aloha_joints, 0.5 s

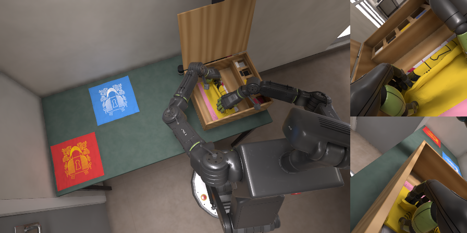R joints 51 23 -75 92 80 -61 -46, 383 35 32, 1 1 -100, -23 97 0, 32, tips 15 23 124, 21 71 126, 4 71 126, -13 71 122, -28 73 109. L joints 55 24 -63 62 87 -61 -55, 555 85 31, -1 0 -100, -21 98 0, 33, tips 15 -23 124, 21 -70 126, 4 -71 125, -13 -71 122, -27 -73 109. Torso joints 470. Base. Camera -19 338 1194, 32 -1 -95, -13 -99 -3
[0.967, 0.411, -1.093, 1.076, 1.514, -1.063, -0.962, 0.34, 0.015, -0.023, 0.124, 0.021, -0.070, 0.126, 0.004, -0.071, 0.125, -0.013, -0.071, 0.122, -0.027, -0.073, 0.109, 0.896, 0.395, -1.314, 1.607, 1.388, -1.056, -0.798, 0.34, 0.015, 0.023, 0.124, 0.021, 0.071, 0.126, 0.004, 0.071, 0.126, -0.013, 0.071, 0.122, -0.028, 0.073, 0.109, 0.470, 0.000, 0.000, 0.000]

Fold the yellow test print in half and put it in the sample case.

[0.964, 0.407, -1.092, 1.068, 1.515, -1.061, -0.971, 0.34, 0.015, -0.023, 0.124, 0.021, -0.071, 0.126, 0.004, -0.071, 0.125, -0.012, -0.071, 0.122, -0.027, -0.073, 0.109, 0.892, 0.392, -1.315, 1.599, 1.386, -1.052, -0.805, 0.34, 0.015, 0.023, 0.125, 0.021, 0.071, 0.125, 0.004, 0.071, 0.126, -0.013, 0.070, 0.122, -0.028, 0.072, 0.109, 0.470, 0.000, 0.000, 0.000]
